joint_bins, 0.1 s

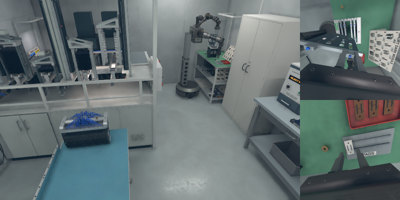R joints 76 30 -110 92 -63 -13 -33, 493 -241 86, 1 0 -100, 7 -100 0, 38. L joints 134 3 -115 89 -69 45 66, 506 50 525, 0 0 -100, 95 -31 0, 23. Torso joints 944. Base. Camera -1267 -3736 1252, 8 86 -51, 99 -10 -1

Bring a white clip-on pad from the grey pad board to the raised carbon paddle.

128 128 128 128 128 128 128 87 128 128 128 128 128 128 128 0 128 128 128 128
